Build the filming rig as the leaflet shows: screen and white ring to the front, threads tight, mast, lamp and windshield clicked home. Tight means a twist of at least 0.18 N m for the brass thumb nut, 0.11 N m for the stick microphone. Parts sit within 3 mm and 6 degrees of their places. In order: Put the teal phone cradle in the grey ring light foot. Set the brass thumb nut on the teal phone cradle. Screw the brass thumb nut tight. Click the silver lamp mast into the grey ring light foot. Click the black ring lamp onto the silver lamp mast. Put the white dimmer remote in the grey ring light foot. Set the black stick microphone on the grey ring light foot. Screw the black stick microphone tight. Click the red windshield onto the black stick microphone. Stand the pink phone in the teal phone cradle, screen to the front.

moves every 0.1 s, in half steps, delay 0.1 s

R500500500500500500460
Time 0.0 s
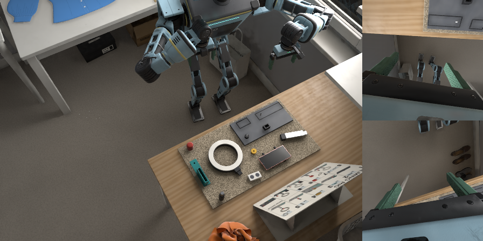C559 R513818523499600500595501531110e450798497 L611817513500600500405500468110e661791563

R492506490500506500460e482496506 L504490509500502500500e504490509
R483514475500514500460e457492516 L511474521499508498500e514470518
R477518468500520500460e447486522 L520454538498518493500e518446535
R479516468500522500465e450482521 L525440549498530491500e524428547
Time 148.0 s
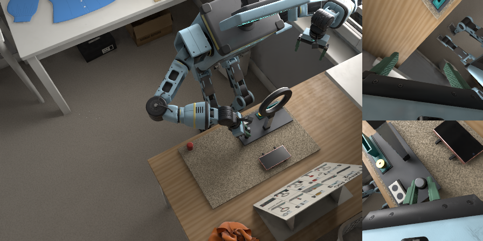C559 R568861442557582495492499400023e461813452 L643808521500600500414500552110e694776573

R499500496500572500500
R497502495500574500500
R497502495500578500500
R495502495500588500500e581544478
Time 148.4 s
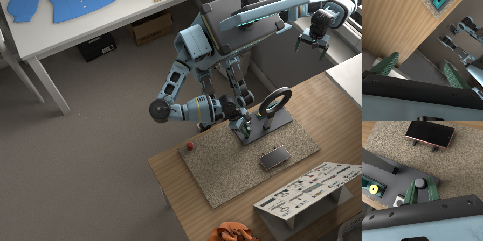C559 R568861441546582465441499419023e469820449 L643808521500600500414500552110e694776573

R495502497500596500500
R495502497500584500500
R495502497500564498500
R494502499500554498500e562522498
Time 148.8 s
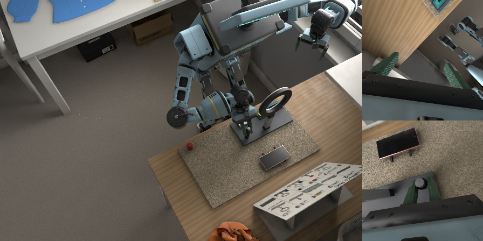C559 R567861440516581444404498471022e489830447 L643808521500600500414500552110e694776573

R496502499500554500500e561494488
R496502499500542500500e544468480
R496502499500520500500
hold
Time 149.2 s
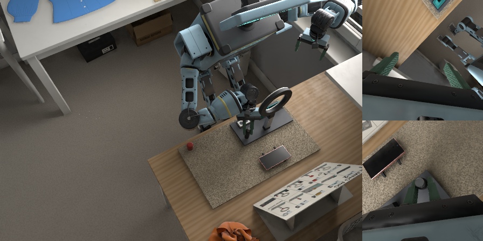C559 R567860440497581441400499503023e498826444 L643809521500600500414500552110e694776573

hold
R500500500500500500500
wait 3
R498500500500500500514
R498500500500500500511
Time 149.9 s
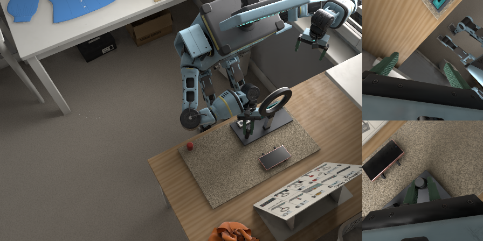C559 R567860440497581441400499503023e498826444 L643808521500600500414500552110e694776573

R500500500
hold
hold
hold
R501482515502502500500e512460484
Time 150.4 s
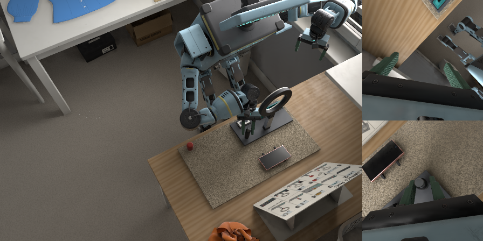C559 R567860440497581441400499503034e498826444 L643808521500600500414500552110e694776573

R501460531e525422473
R502438544e534396471
R493426546502500500500e528384478
R462434520510498502500e472386487
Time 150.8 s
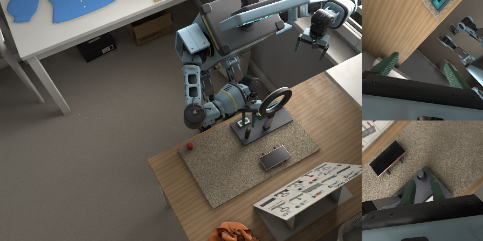C559 R566848448497581441400499504034e504805439 L643808521500600500414500552110e694776573

R429454489519498505500e409398501
R412478462525500506500e373424515
R412498448530500505500e365464529
R417512443531500501500e371500539
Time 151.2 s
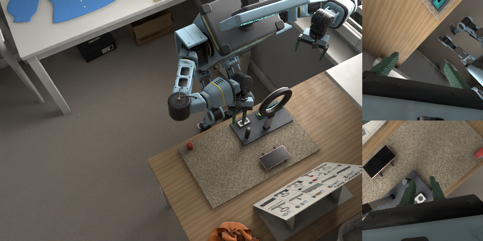C559 R549842442494590457400495503034e480790441 L643808521500600500414500552110e694776573

R422516438531500499500e389510543
R425520437531502499500
R430520434529502499500
R432520430528502496500
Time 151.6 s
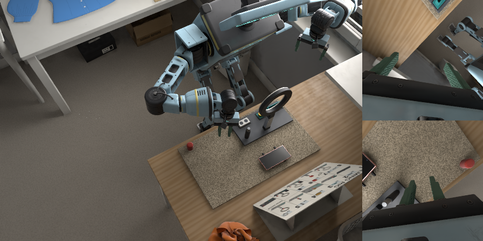C559 R532847428495598479400495503034e459792450 L643808521500600500414500552110e694776573

R433516426526502496500
R437512429524502495500
R446508434520502494500
R460504445511502497500
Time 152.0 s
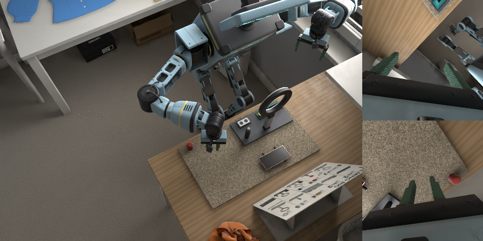C559 R519849412499600498400499504034e454794454 L643808521500600500414500552110e694776573

R472502460504500499500
R486500480
R496500493500500500500
hold
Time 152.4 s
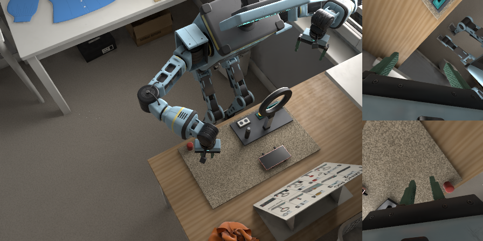C559 R515850407500600501400499504034e454795453 L643808521500600500414500552110e694776573

hold
hold
B500499500
B500497500
B500494500
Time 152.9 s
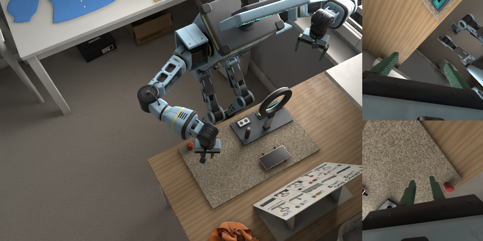C559 R515850407499600500400499504034e454795453 L643808521500600500414500552110e694776573

B500491500
B500489500
B500487500
B500485500
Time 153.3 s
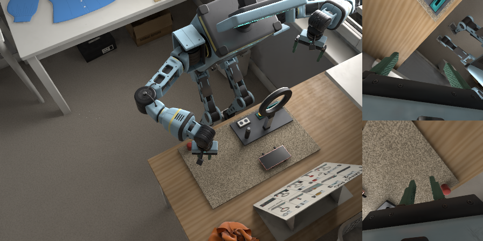C559 R510850405499600500400499504034e450795451 L638808518500600500414500552110e690776571

B500483500
B500481500
B500479500
B500477500
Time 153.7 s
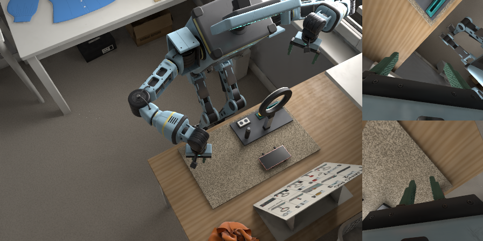C559 R503850401499600500400499504034e442795447 L631808514500600500414500552110e682776567

B500475500
B500473500
B500471500
B500470500
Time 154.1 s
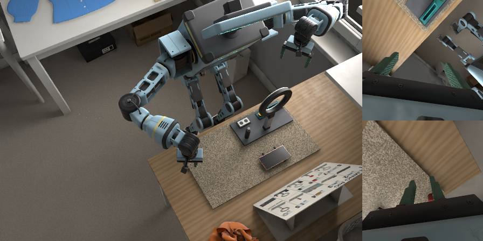C559 R493850395499600500400499504034e432795441 L621808509500600500414500552110e672776561

B500468500
B500467500
B500466500
B500465500
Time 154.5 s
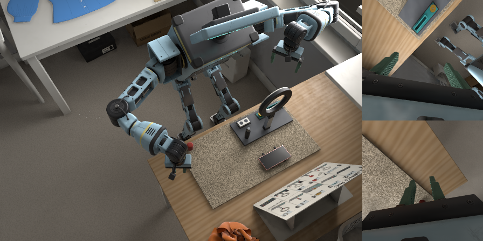C559 R480850388499600500400499504034e419795434 L608808502500600500414500552110e659776554

B499464500
B499463500
B500461500
R500500500 B500461500
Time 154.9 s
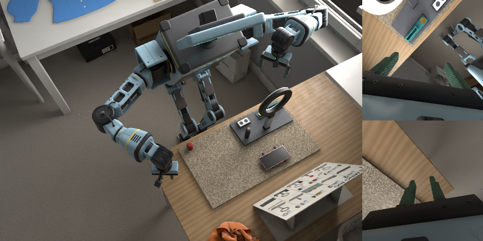C559 R465849381499600500400499504034e404795427 L593808494500600500414500552110e645776547

B500461500
B500461500
B500460500
B500460500
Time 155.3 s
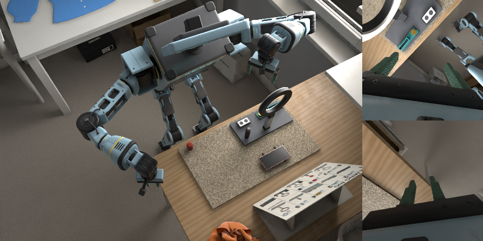C559 R450850372499600500400499504034e389795418 L578808486500600500414500552110e629776538

B500460500
B500461500
B500462500
B500462500
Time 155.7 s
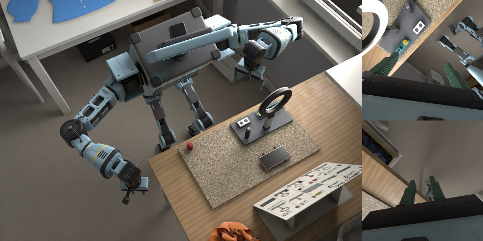C559 R434850364499600500400499504034e374795410 L562808478500600500414500552110e614776530

B500462500
B500463500
B500464500
B500465500
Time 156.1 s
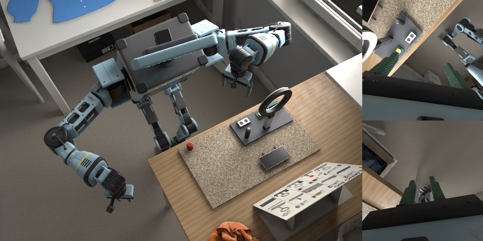C559 R420850356500600500400499504034e359795402 L548808470500600500414500552110e599776522

B500466500
B500468500
B500470500
B500471500
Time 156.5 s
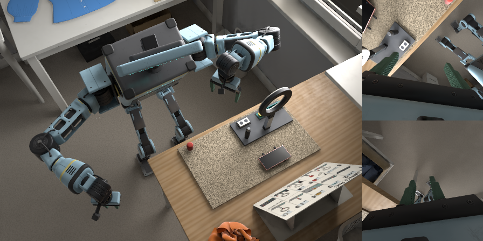C559 R407850349500600500400500504034e346795395 L535808463500600500414500552110e587776515

B500472500
B500474500
B500476500
B500478500
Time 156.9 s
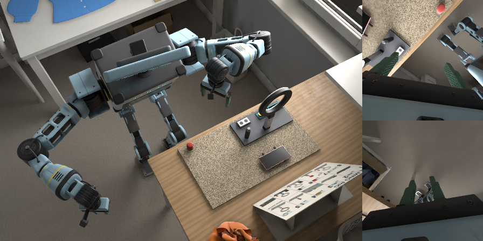C559 R397850343500600500400500504034e336795390 L525808457500600500414500552110e576776510

B500480500
B500482500
B500484500
B500487500
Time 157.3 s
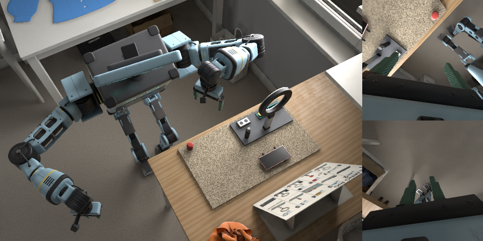C559 R390850340500600500400499504034e329795386 L518808453500600500414500552110e569776506

B500489500
B500491500
B500493500
B500496500
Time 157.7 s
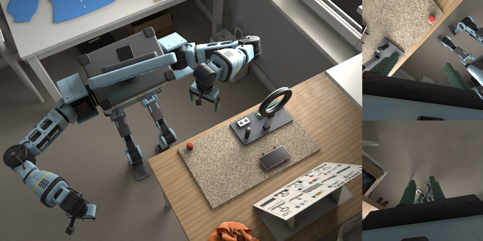C559 R386850338500600500400499504034e325795384 L514808451500600500414500552110e566776504

hold
hold
L494514492500494498460
L482530481499484496460
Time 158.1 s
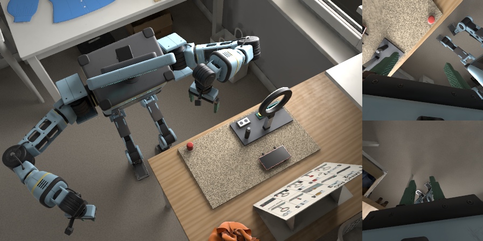C559 R386849338499600500400499504034e325795384 L513810451500600500413500550103e565776503

L474542473498466493460
L472550471497448489460
L472552471495438486500e483490440
L470552470493434486500e478484437
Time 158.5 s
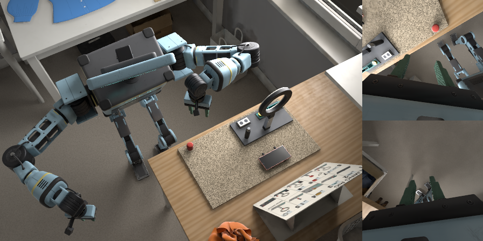C559 R386850338499600500400499504034e325795384 L508820444509600500402509517048e563775491

L470550470489430487500
L472548473485428486500
L471548475483428486500
L471550477480430487500
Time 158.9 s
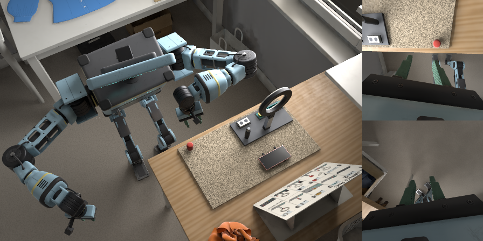C559 R386850338499600500400499504034e325795384 L501831438521598498409519462048e557774476

L470550480479430487500e463500433
L469552482476430488500e458502434
L469554484472434489500
L472558487472436489500
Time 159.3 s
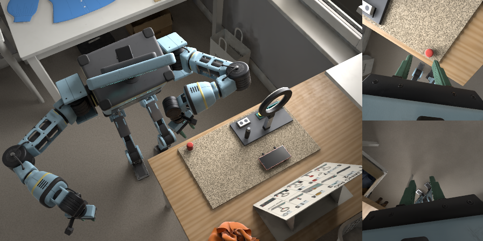C559 R386850338499600500400499504034e325795384 L494843434533594495443516420048e548776461

L478560491473442492500
L484562490475450494500
L498554493480466497500
L507540496488482499500
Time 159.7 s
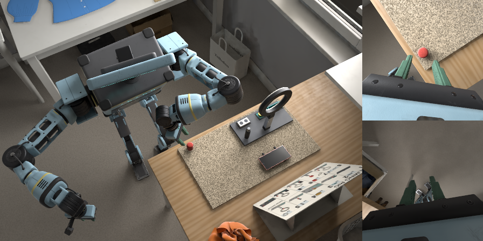C559 R386850337499600500400499504034e325795384 L491856432541591492476502403048e541784452

L507522498
hold
hold
hold
hold
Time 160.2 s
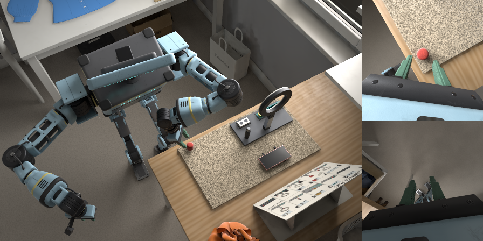C559 R386850338499600500400499504034e325795384 L492859432541591491479500402048e542786452

L506514499500500498500
L511528498
L515538495
L519542496e509518506
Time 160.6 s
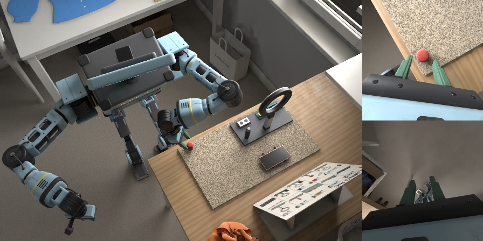C559 R386850337499600500400499504034e325795384 L494864431542591491479500402048e542789452

L517538498
L511528497
L507514498
hold
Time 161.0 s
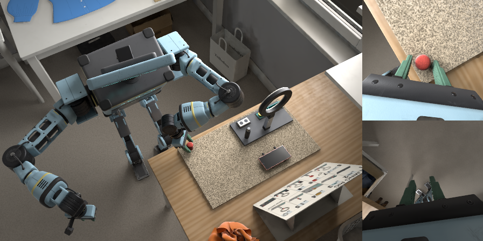C559 R386850338499600500400499504034e325795384 L497871431542590491479500402048e543792453

hold
L500500500500500500460
L500500500500500500460
L500500500500500500460
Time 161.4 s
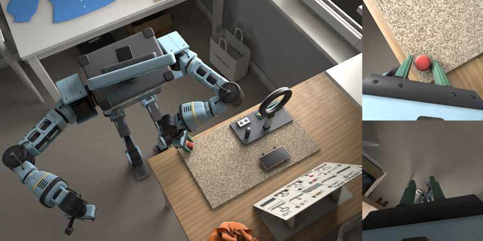C559 R386850338499600500400499504034e325795384 L497871431542590491479500402033e543792453

L500500500500500500467
hold
hold
L500476500
L508452502
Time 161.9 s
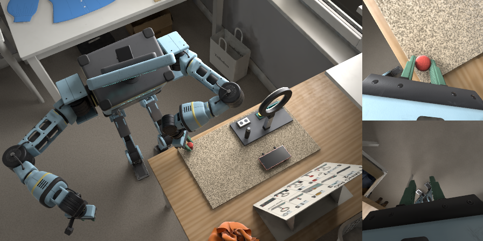C559 R386850337499600500400499504034e325795384 L497869431542590491479500402033e544791453

L535440506500498500500
L569442511502494500500
L597454515502492500500
L613468519500492498500e566474610
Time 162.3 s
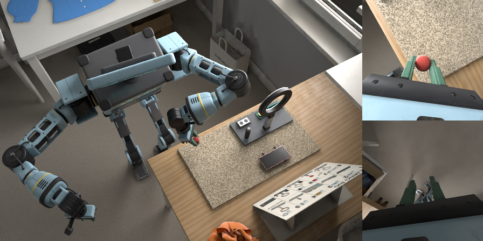C559 R386850337500600500400500504034e325795384 L511857433541591493483501402033e554783468

L617470520500492498500e556478616
L615468519500490498500e546486616
L615464519500490500500e533492613
L613458517500490498500
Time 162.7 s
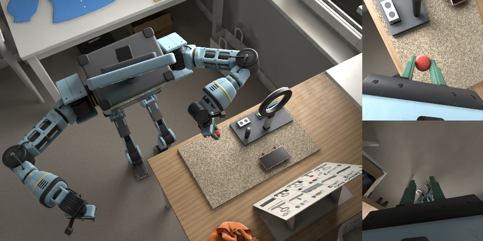C559 R386850338499600500400499504034e325795384 L537849438542591496489501401033e564779494

L611452516500492498500
L609452516499492498500
L605460515499492498500
L593476514
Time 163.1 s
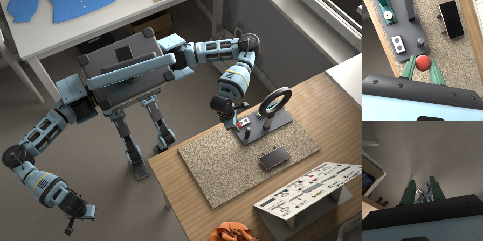C559 R386850338500600500400500504034e325795384 L561840442542591498496500400033e567781513

L560504508500498500500
L526528502500498500500
L508524500
hold
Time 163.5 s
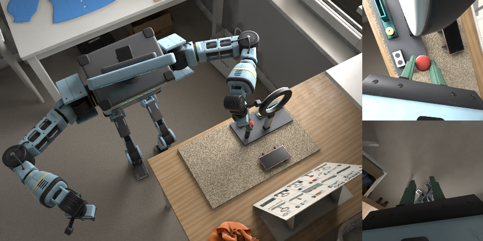C559 R386850337499600500400499504034e325795384 L569843443542591499497500400033e567784517

hold
hold
hold
L498502500
L498506501
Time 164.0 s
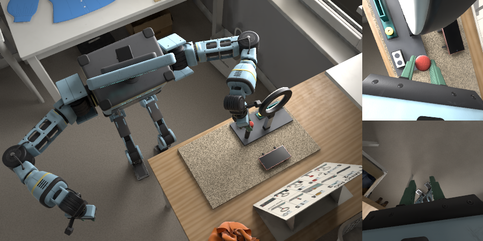C559 R386850337499600500400499504034e325795384 L569843443542591499497500400033e567784517

L498510501499500498500
L498510500e499496496
L500510500500500500500
L500510500
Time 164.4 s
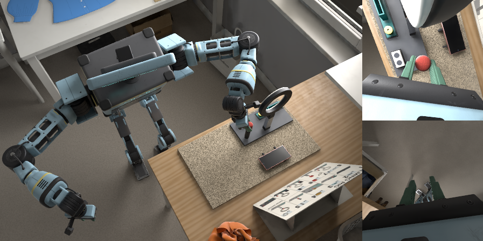C559 R386850337499600500400499504034e325795384 L569845443543590499497500400033e567783516

L500512500
L500512500
L500512500
L500512500
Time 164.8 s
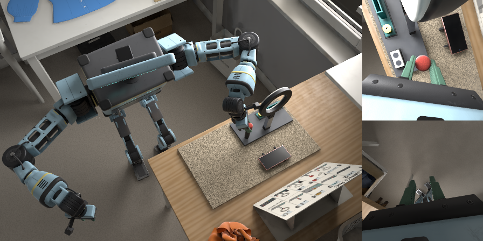C559 R386850338499600500400499504034e325795384 L569848443543590499497500400033e567784516

L500510500
L500510500
L500512500
L500512500
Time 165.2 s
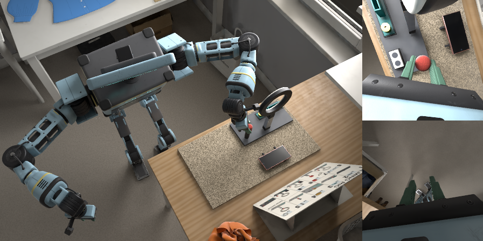C559 R386850338499600500400499504034e325795384 L569850443543590499497500400033e567785516

L500512500
L500512500
L500500500
hold
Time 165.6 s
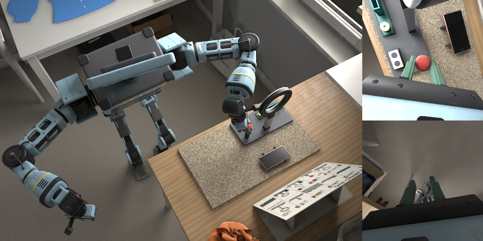C559 R386850338499600500400499504034e325795384 L569851443543590499497500400033e567785515

hold
hold
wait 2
L498500500500500500514
L498500500500500500511
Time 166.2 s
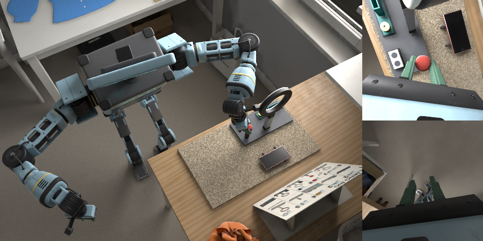C559 R386850338499600500400499504034e325795384 L569851443543590499497500400035e567785515

hold
hold
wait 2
L492480500
L482458500
